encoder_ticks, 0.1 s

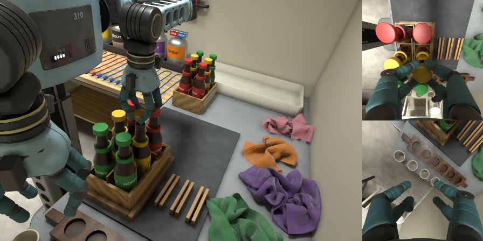R joints 96 74 -79 108 97 -105 -2, 430 -350 311, 0 0 -100, 81 59 0, 43, tips 18 -30 131, 19 29 131, -19 29 131, -19 -29 131. L joints 103 8 -91 94 -77 90 86, 391 -59 276, 0 0 -100, 100 1 0, 6, tips 21 9 129, 19 -13 130, -19 -13 130, -19 13 130. Torso joints 743. Base. Camera 651 -456 608, -28 76 -59, 90 42 11
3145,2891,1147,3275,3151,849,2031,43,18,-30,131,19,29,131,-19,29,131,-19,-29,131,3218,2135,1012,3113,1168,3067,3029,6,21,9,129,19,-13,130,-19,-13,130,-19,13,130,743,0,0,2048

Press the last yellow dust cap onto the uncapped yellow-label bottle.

3145,2891,1147,3274,3151,849,2030,43,19,-30,131,19,29,131,-19,29,131,-19,-30,131,3204,2139,998,3124,1153,3051,3033,0,18,1,125,19,2,123,-19,2,123,-19,-3,123,743,0,0,2048
